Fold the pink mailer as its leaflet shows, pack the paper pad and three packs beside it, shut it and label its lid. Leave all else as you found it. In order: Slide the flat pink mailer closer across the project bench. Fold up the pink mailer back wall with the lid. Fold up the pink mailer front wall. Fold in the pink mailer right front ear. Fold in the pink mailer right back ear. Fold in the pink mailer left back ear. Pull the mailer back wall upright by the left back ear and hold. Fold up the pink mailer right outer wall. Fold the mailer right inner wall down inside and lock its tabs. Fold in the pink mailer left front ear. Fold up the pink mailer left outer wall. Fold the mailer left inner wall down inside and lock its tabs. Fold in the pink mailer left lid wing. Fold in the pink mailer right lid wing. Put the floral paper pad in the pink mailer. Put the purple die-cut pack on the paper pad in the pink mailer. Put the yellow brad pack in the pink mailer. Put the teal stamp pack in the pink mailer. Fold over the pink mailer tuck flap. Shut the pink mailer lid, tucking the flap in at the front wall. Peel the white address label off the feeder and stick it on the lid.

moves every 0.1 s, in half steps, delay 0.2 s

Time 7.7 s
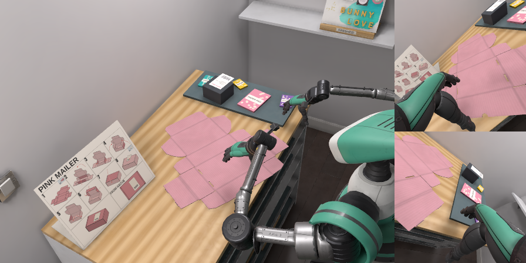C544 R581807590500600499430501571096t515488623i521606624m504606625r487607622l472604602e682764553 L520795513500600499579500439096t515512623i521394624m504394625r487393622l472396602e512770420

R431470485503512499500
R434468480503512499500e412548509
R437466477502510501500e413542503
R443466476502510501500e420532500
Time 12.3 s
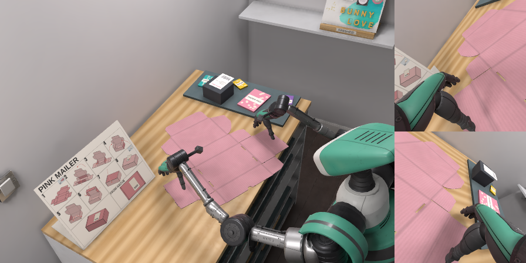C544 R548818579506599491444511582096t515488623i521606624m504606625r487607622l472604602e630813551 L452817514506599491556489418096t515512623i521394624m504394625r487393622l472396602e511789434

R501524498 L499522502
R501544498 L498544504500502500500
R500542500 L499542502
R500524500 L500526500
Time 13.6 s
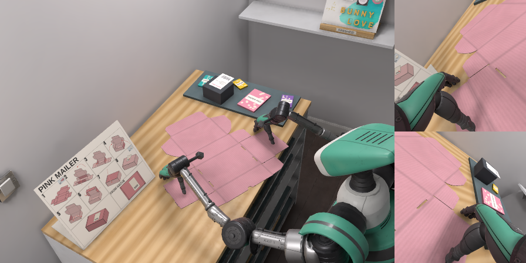C544 R549825579505600493444508583096t515488623i521606624m504607625r487607622l472604602e634816549 L452824514505600492555491417096t515512623i521394624m504393625r487393622l472396602e511793432

R508504488496496496500m501494502 L516504477496496498500
R506504492497494496500m501492502 L517504475499494497500m500505502
R505504494496494498500m501490502 L519502476499494497500m500505502
R506504496496494498500m501491501 L519502476496494498500m500506502
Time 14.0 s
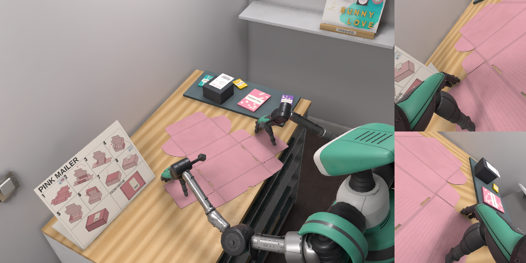C544 R550824576506600493443509582096t515488623i521606624m504612625r487607622l472604602e635817549 L455824510505600492556491418096t515512623i521394624m504391625r487393622l472396602e511798426

R506504496496492498500m500491501 L522504473496494498500
R506504496497490496500m500492501 L530504468497492496500
R505502494497490496500 L537502463497488496500m500505500
R507502495496488498500 L540502462499488497500
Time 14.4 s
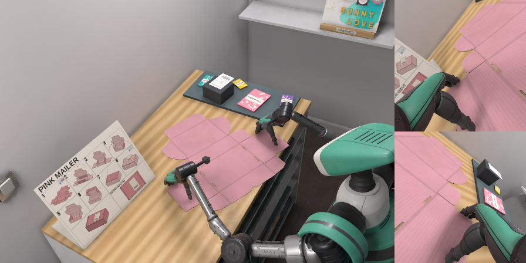C544 R551824576506600493439509579096t515488623i521606624m504607625r487607622l472604602e637817550 L459824505505600492560491421096t515512623i521394624m504393626r487393622l472396602e511802419

R506504496498488499500 L540502460499488497500
R508504497498488499500 L540500460497488496500
R508502497496488498500 L540498462496488498500m501501500
R506502496497486496500m500497501 L539500463498488499500
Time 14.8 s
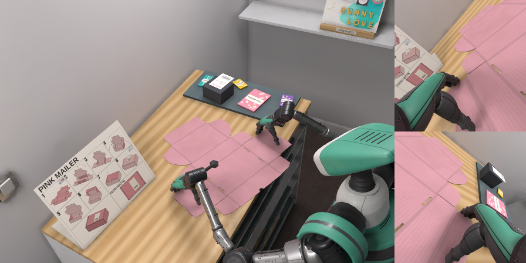C544 R552824575507600493433509574096t515488623i521606624m504604625r487607622l472604602e639817550 L467824497506600493567491427096t515512623i521394624m504396625r487393622l472396602e512807410

R506504496499488497500m500498501 L540500464499488497500
R509504496498488499500 L544500466499488497500m500499500
R509504496498486499500m501498501 L545500469498488499500
R508502497498486499500 L545500469498488499500
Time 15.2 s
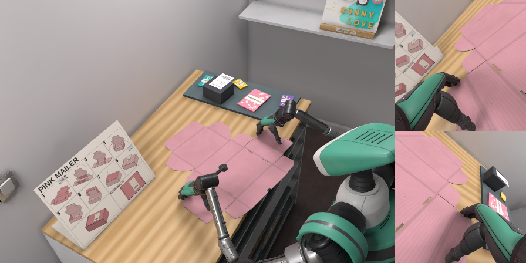C544 R554824575508600494427510567096t515488623i521606624m503605626r487607622l472604602e641817550 L476824489507599493574490433096t515512623i521394624m505396625r487393622l472396602e514811402

R508502497497488496500m501498500 L545500469498488499500
R508504497497488496500m501498500 L545500469499490497500m499500500
R508504497498488499500 L542500470499490497500
R506502496498490499500 L540502473498490499500m499501501
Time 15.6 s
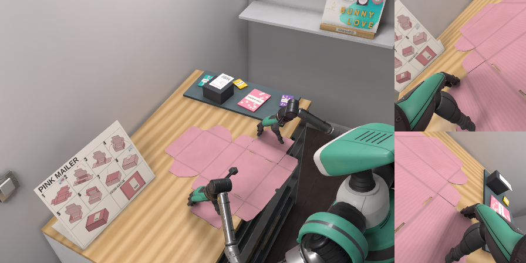C544 R556824575509599494421510560096t515488623i521606624m504606625r487607622l472604602e643816550 L486824482507600493580490440096t515512623i521394624m504394625r487393622l472396602e516813396

R505502498499490497500m501498501 L536502478498490499500
R505502498499492497500 L530502481499492497500
R505504498498492499500 L525502486499494497500m500503501
R505504498498492499500 L524500488498494499500
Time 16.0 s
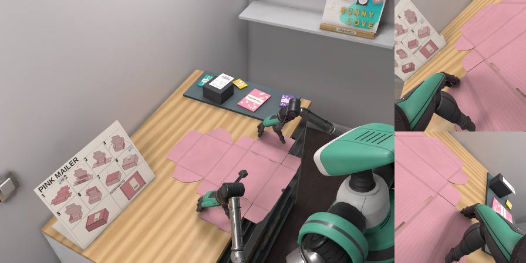C544 R557824575509599495416510554096t515488623i521606624m504606625r487607622l472604602e645816550 L494823476508600494584490446096t515512623i521394624m504392625r487393622l472396602e518815392

R504504500498494499500 L523502489498494499500m500504501
R503502499 L514502494m500503500
hold
hold
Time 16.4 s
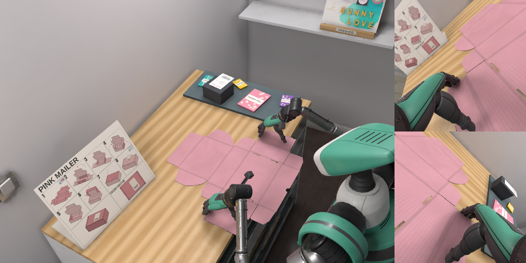C544 R558824575508600495414510550096t515488623i521606624m504607625r487607622l472604602e646816550 L499823474508600495586490450096t515512623i521394624m504393626r487393622l472396602e518816390

Rm500497500
L501500498
R504504497m500497500 L504502496m501502500
R506502496 L510502494
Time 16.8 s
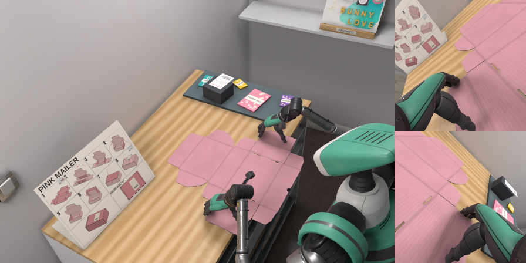C544 R558824574509600495414510550096t515488623i521606624m504606625r487607622l472604602e646816550 L499823474508599494586490450096t515512623i521394624m504394625r487393622l472396602e518816390

R507502495 L513502493
R507502495m500497501 L513502493m500501501
hold
hold
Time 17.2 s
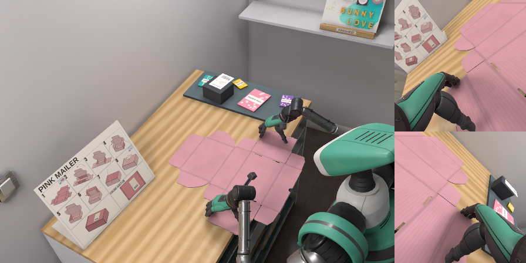C544 R559824574509600495414510550096t515488623i521606624m504606625r487607622l472604602e647816550 L502823472508600494586490450096t515512623i521394624m504394625r487393622l472396602e519816389

Lm500503501
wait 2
R499474502 L499474502e483476503
R497446501i500499500m500497501 L496446503e466450505
R496430503m500501500 L495432502m500501500e461438507
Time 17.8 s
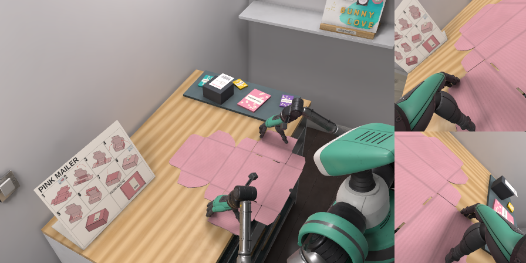C544 R559823574509599495414510550096t515488623i521606624m504605626r487607622l472604602e647816551 L502821472508599494586490450096t515512623i521394624m504394626r487393622l472396602e518814389

R496436503 L497438501m500499499e466442505
R497458501i500501500m500502499 L497460501m500498499e480464503
Le493488501
Rm500501500
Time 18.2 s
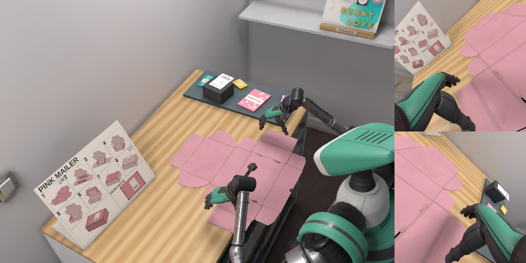C544 R558810574509599495414511550096t515488623i521606624m504606625r487607622l472604602e641810554 L501809473509599494586490450096t515512623i521394624m504394625r487393622l472396602e511803390

hold
L500498500
Lt517492502i501493497m500497500
Lt547461497i502482491m500486498r499492498l499498499
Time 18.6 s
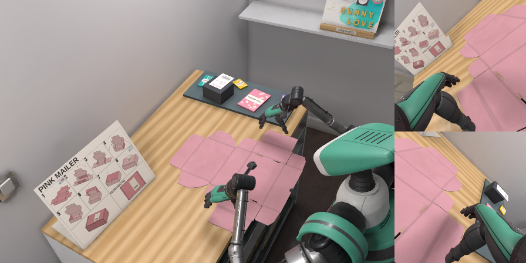C544 R558810574509599494414511550096t515488623i521606624m504606625r487607622l472604602e640811554 L501809473509599494586489450096t515512623i521394624m504394625r487393622l472396602e511803390

Lt558431479i504470480m500472491r498479491l496494496
Lt536413460i505471477m500463482r497474486l492488490
Lt495421455m500475486r496474481l491486488
Lt477452471i502492491m500487490l492487487
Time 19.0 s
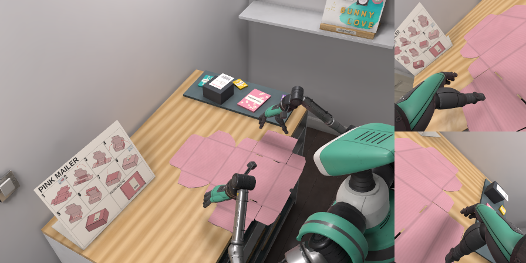C544 R558810574509599494414511550096t515488623i521606624m504606625r487607622l472604602e640811554 L501809473509599494586490450065t580445603i525367608m504363616r485373613l468390599e511803391

Li500496495m500492492r498492492
Lt490494498i500496496r499496496
hold
Rt517508502i501507497m500503500r500501500 Ll500499499
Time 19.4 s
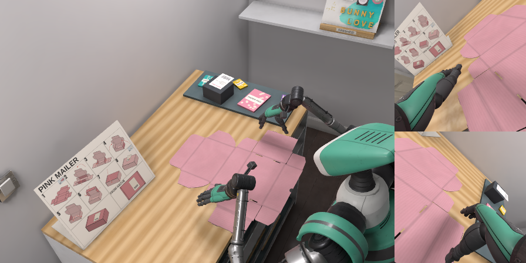C544 R558810574509599494414511550096t515488623i521606624m504606625r487607622l472604602e640811554 L501809473509599494586490450028t557397575i526361602m504347603r482356599l460377586e511803391

Rt548539497i503520490m500512497r499508497l499502499 Li500497496r500500499
Rt558569480i504529482m500528492r498521491l496506496 Lr500499499
Rt535587460i505530476m500535484r497525486l492512490 Lr500500499
Rt494579455i503518483m500527484r496525482l491514488 Li501497496r500501500
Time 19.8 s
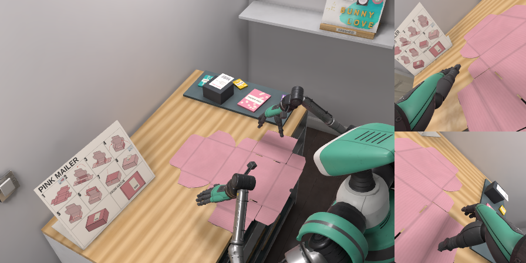C544 R558810574509599494414511550084t564524619i524624615m504622623r486617618l470607601e640811554 L501809473509599494586490450029t556396575i526358599m504346602r482355597l460377585e511803391

Rt478548471i502508491r497516487l492513487
Rt479521489i500503496m500508492r498510490
Rm500506494 Li500498497
Rr500502498 B499499499
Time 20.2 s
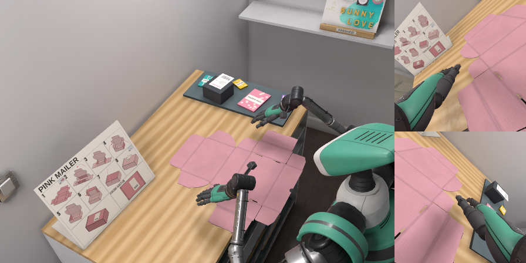C544 R558810574509599494414511550030t560602575i527643598m504649606r483643600l461622587e640811554 L501809473509599494586490450029t556396575i527358599m504346602r482356597l460377585e511803390

Rl500501499 Li500497496 B493495490
B483488474
R509496500500500500500 B472481458
Li500498498 B465477449
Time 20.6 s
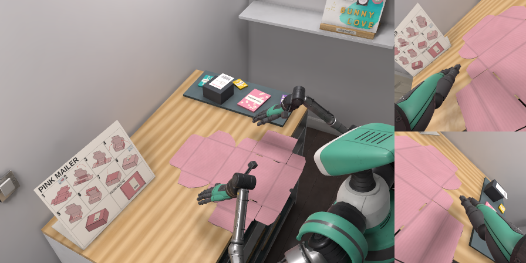C544 R570810577510599494417512554030t556604575i526644596m504654602r482645598l460623585e648811553 L507810479509599494583489446030t556396575i526357598m504346602r482356597l460377585e513803394

Li500498497 B463476448
Li501498497 B468479454
Li500500499 B478485468
R491502500 Li500501501 B491494485
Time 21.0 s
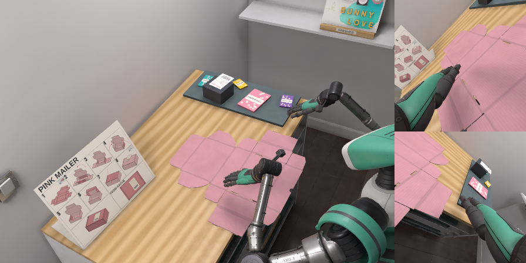C544 R607809581508599493425511565030t556604575i526643596m504654602r482645598l460623585e683810546 L532809492507599493575490435031t556396575i527355596m504346602r482356597l460377585e526803410

hold
hold
hold
hold
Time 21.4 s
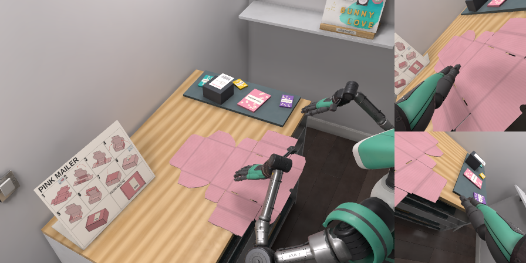C544 R612810582509599493426511567030t556604575i526643596m504654602r482645598l460623585e689811545 L534810494508599492574489433030t556396575i527356596m504346602r482356597l460377585e528803412

hold
hold
hold
hold
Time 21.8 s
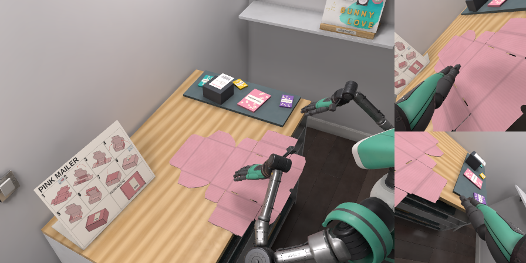C544 R613810581508599493426511567030t556604575i526643596m504654602r482645598l460623585e689810545 L536809494507599492574490433030t556396575i527356597m504346602r482356597l460377585e528803412

hold
R479508471502496505500 L466506469505508503500e493472425
R457518443506490510500 L430512440510516507500e499448356
R447520428508488511500 L416514426514520507500
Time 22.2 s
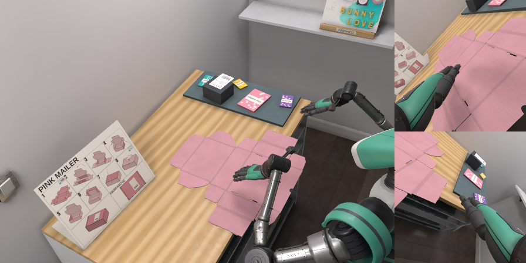C544 R611811580507600493426510566030t556604575i526644596m504654602r482645598l460623585e689812544 L533810493506600493572491431030t556396575i527356597m504346602r482356597l460377585e527801406

R451516433506490510500 L419512430514518507500
R461516449504492509500 L435510447510516507500
R470514462503492508500e495510493 L453506465508514506500e534342419
R474512467503494508500e492516489 L460506473506510505500e537340449
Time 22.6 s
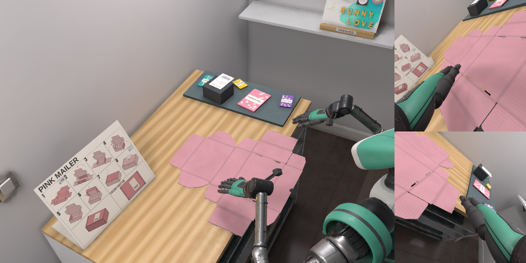C544 R600814566500600499420501561030t556604575i526644596m504654602r482645598l460623585e687817540 L515813478501600502562501422030t556396575i527356597m504346602r482356597l460377585e532781374

R474512467504494506500 L455504466507508504500e542376465
R463514454503492508500 L440510454510512503500e545410473
R451518442506490510500 L418510441514516507500
R446522434507490513500 L408512433515518510500
